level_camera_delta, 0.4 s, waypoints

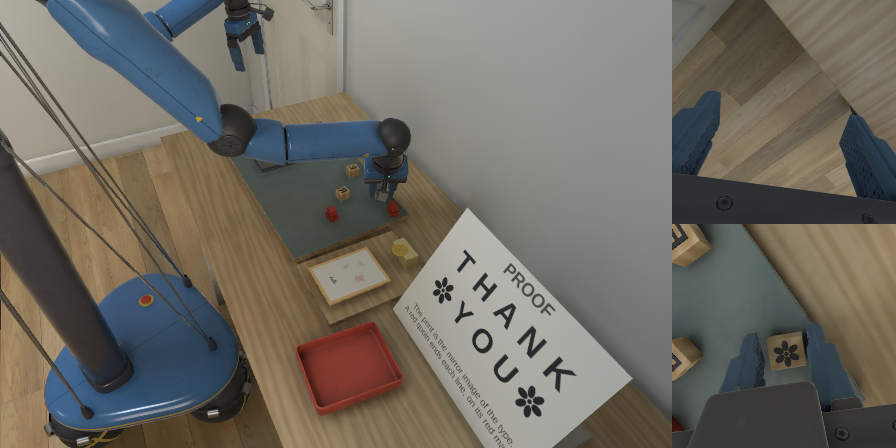R 110 774 913, -1 93 37, 100 0 4, 36. L -252 657 1365, 9 100 3, -44 7 -89, 94. Camera 817, 0 70 72, 100 0 0

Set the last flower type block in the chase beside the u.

R501500500500500500464 L500500500
